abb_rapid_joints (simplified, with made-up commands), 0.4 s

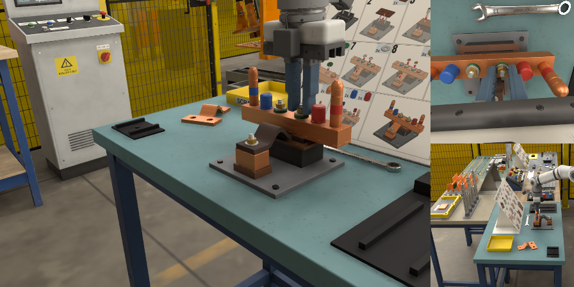R joints 32 46 70 0 64 134, 621 -356 950, 0 0 -100, 23 -97 0, 17. Torso joints 480. Base. Camera 253 -817 1120, 40 84 -36, 89 -45 -6
MoveAbsJ [32.4,46.0,69.8,-0.1,64.0,134.4], v10, fine, tool0;
g_MoveTo 17.1;
Set_torso [479.7];
Set_base [0.0,0.0,0.0];

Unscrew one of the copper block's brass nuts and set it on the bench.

MoveAbsJ [32.3,45.9,69.9,-0.2,64.0,147.6], v10, fine, tool0;
g_MoveTo 0.1;
Set_base [0.1,0.0,0.0];
